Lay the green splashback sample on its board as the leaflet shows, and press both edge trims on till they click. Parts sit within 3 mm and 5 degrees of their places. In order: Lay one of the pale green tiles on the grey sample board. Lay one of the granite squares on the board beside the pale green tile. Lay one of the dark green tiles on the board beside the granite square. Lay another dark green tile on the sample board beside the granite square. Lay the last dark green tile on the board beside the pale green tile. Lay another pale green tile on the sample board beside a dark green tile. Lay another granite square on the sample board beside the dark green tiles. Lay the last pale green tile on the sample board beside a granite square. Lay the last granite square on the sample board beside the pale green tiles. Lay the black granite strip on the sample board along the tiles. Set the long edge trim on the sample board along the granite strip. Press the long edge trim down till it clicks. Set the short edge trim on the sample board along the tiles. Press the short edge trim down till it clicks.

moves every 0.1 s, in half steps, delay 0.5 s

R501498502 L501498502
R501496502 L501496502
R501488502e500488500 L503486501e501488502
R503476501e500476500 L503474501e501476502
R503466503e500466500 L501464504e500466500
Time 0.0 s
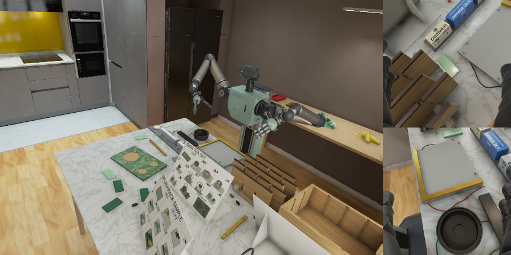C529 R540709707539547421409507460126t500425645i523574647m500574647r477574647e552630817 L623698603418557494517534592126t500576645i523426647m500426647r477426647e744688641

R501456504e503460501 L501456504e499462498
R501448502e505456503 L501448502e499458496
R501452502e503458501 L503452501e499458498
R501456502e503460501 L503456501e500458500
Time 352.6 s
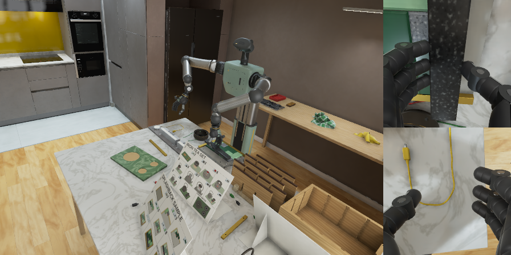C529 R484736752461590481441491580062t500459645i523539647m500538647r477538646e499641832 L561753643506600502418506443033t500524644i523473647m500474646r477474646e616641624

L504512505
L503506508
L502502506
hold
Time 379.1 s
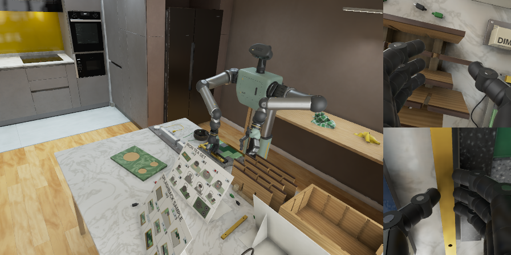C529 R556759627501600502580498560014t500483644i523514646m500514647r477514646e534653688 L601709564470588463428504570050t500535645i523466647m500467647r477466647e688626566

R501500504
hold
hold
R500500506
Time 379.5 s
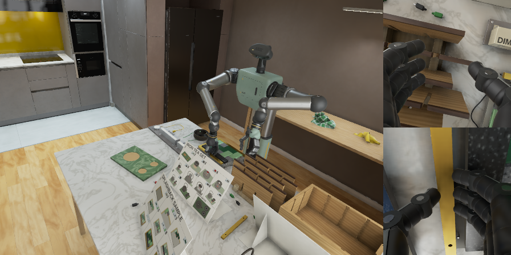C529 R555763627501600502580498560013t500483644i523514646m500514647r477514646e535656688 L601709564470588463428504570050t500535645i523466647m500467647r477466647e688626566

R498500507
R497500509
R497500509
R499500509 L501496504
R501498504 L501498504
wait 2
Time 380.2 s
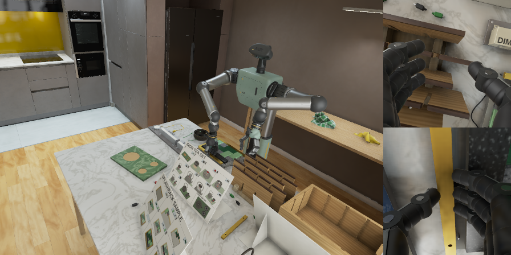C529 R554763627501600502580498560013t500483645i523514646m500514647r477513646e534656688 L601709564470588463428504570050t500535645i523466647m500467647r477466647e688626566

hold
hold
hold
R504494505498498501500
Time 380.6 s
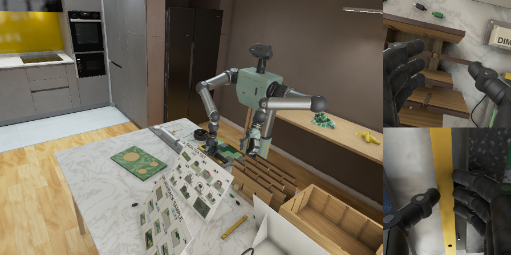C529 R554763628501600502580498560013t500483645i523514646m500514647r477513646e534656688 L601709564470588463428504570050t500535645i523466647m500467647r477466647e689626566

R506488504
R505486503
R503486503500500500500
R503490503501500497500
R501496502503500495500
R501498502503500495500
R501498502503500497500
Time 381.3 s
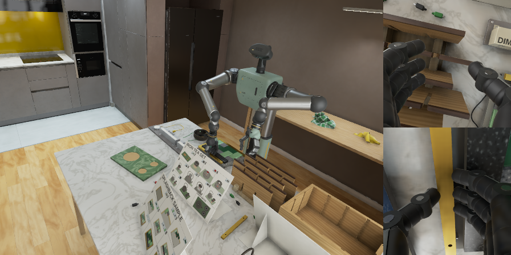C529 R555762628501600501579499561014t500483645i523514646m500514647r477513646e534655689 L601709564470588463428504570050t500535645i523466647m500467647r477466647e689626566

R501498504503500497500
R501498504503500495500
R501498504503500495500
R501498504503500497500
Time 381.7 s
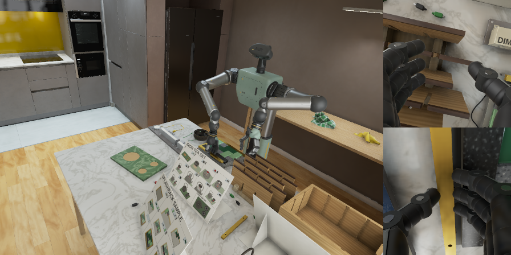C529 R555761628503600502579497561014t500483645i523514646m500514647r477513646e534654689 L601709564470588463428504570050t500535645i523466647m500467647r477466647e689626566

R501498504503500497500
R501498504503500495500
R501498504503500495500
R501498504503500497500
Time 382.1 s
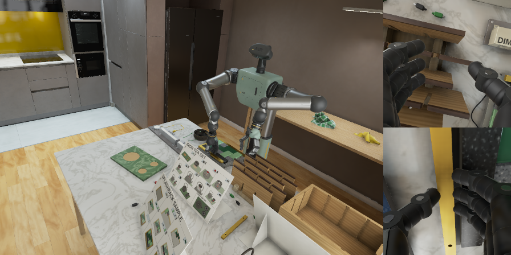C529 R556761628506600504579493561014t500483645i523514646m500514647r477513646e534655688 L601709564470588463428504570050t500535645i523466647m500467647r477466647e689626566

R501498504503500497500
R501498504503500495500
R501498504503500495500
R499498504503500497500
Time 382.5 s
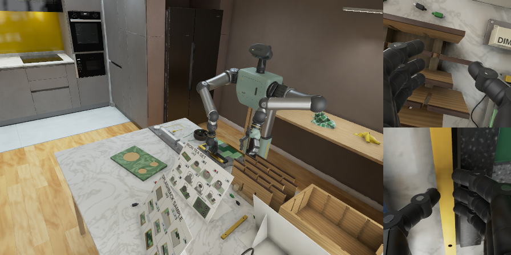C529 R556761628509599507579489561014t500483645i523514646m500514647r477513646e535655687 L601709564470588463428504570050t500535645i523466647m500467647r477466647e689626566

R501498504503500497500
R501498504503500495500
R501498502503500497500
R501498504503500497500
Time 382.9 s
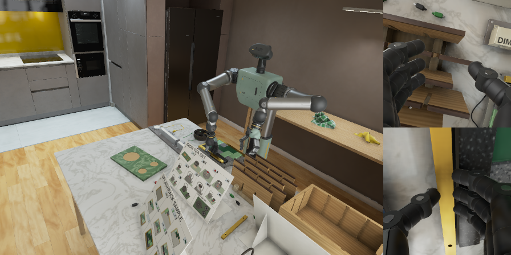C529 R556761629512599509578485561014t500483645i523514646m500514647r477513646e536656687 L601709564470588463428504570050t500535645i523466647m500467647r477466647e689626566

R501498504503500495500
R499498504503500495500
R499498504503500497500
R501498504503500497500
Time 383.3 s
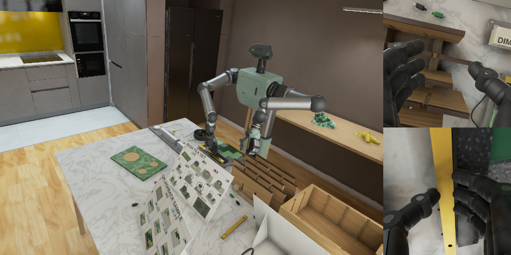C529 R556761629516598511578481560014t500483645i523514646m500514647r477513646e536656686 L601709564470588463428504570050t500535645i523466647m500467647r477466647e689626566

R503498503503500495500
R501498502503500495500
R499498504503500497500
R499498504503500497500
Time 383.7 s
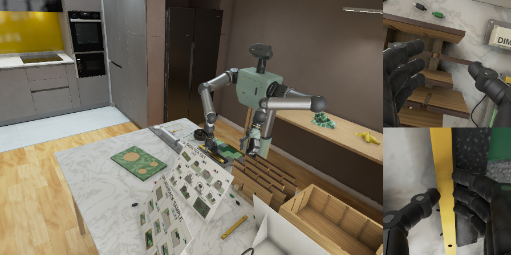C529 R556761629519597514577477560014t500483645i523514646m500514647r477513646e538657685 L601709564470588463428504570050t500535645i523466647m500467647r477466647e689626566

R501498504503500495500i500490496m500490496r500489495
R501500502503500495500
R501500504503500497500
R501498504503500497500
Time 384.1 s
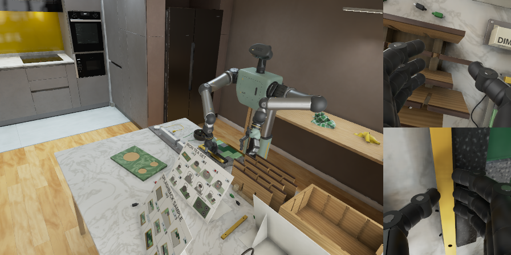C529 R556761629522596516576473559014t500483645i523514646m500514647r477513646e539658683 L601709564470588463428504570050t500535645i523466647m500467647r477466647e689626566

R501498504503500497500
R501498504503500497500e518498483
R502498506503500495500e515494482
R502500506503500495500e514498487
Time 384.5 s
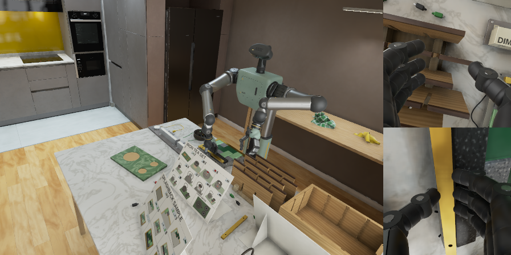C529 R556762629525595518575469558013t500483645i523514646m500514647r477514646e541658681 L601709564470588463428504570050t500535645i523466647m500467647r477466647e689626566

R501500504503500497500
R501500502501498497500
hold
R501500504500500500500
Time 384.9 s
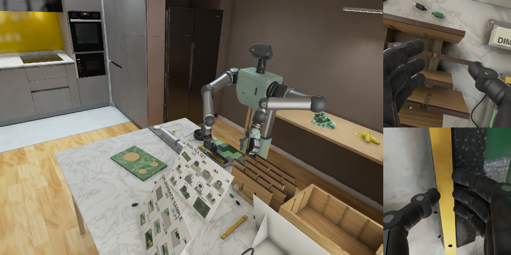C529 R556762629528594521574465557013t500483645i523514646m500514646r477514646e543658679 L601709564470588463428504570050t500535645i523466647m500467647r477466647e689626566

hold
hold
Rt500510496i500495498m500495498r500494498
Rt500499500i500499500m500499500r500499500
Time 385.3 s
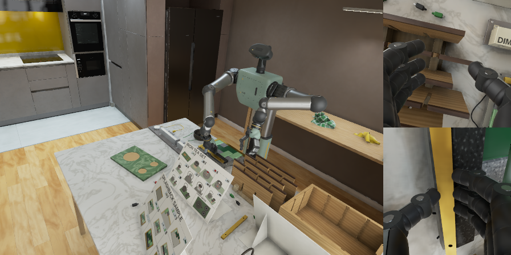C529 R556762629531592523573462557014t500483645i523514646m500514646r477514646e546658677 L601709564470588463428504570050t500535645i523466647m500467647r477466647e689626566

Ri500501500m500501500r500501500
hold
Rt500501500i500502500m500502500r500501500
R501500504t500499500r500502500
Rt500495500i500507500m500507500r500506500
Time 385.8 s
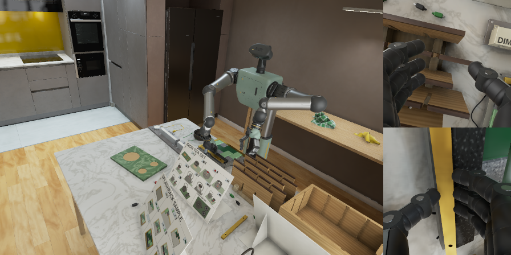C529 R556762629531592523573462557014t500483645i523514646m500514646r477514646e546658677 L601709564470588463428504570050t500535645i523466647m500467647r477466647e689626566

Rt500496500m500509500r500507500
Rt500497500m500507500
Rm500502500
hold
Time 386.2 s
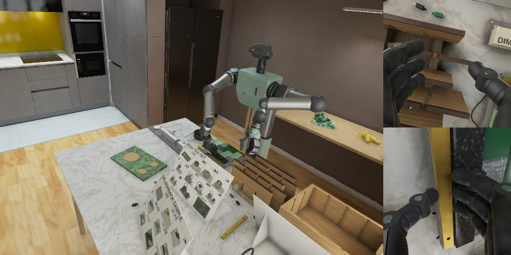C529 R556762629531592523573462557016t500481645i523515646m500515646r477515646e546658677 L601709564470588463428504570050t500535645i523466647m500467647r477466647e689626566

hold
hold
hold
R502490506
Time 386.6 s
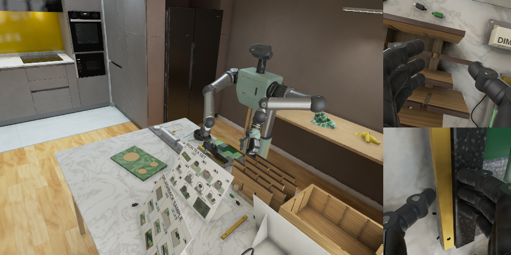C529 R556762629531592523573462557028t500477645i523521646m500522646r477521646e546658677 L601709564470588463428504570050t500535645i523466647m500467647r477466647e689626566

R504472507499500503500
R511468513494502508500
R520476521490502514500
R522486522488502515500
R518490517489502512500
R512494511494502506500
L501498502
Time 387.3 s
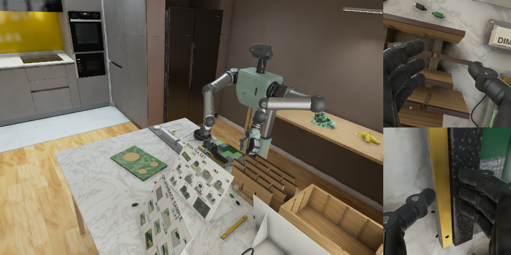C529 R557760629530593523573462557028t500477645i523522646m500522646r477522646e544656678 L601709564470588463428504570050t500535645i523466647m500467647r477466647e689626566

R503498503
hold
hold
hold
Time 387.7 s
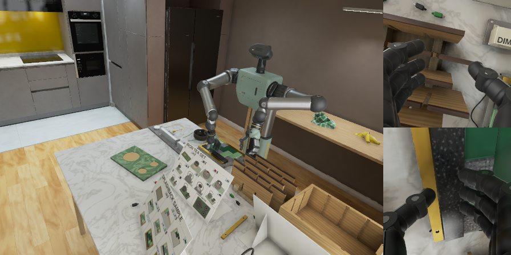C529 R560756632520597515577475558028t500477645i523522646m500522646r477522646e535653687 L601709565470588463428504570050t500535645i523466647m500467647r477466647e689626566

hold
R497500505
hold
hold
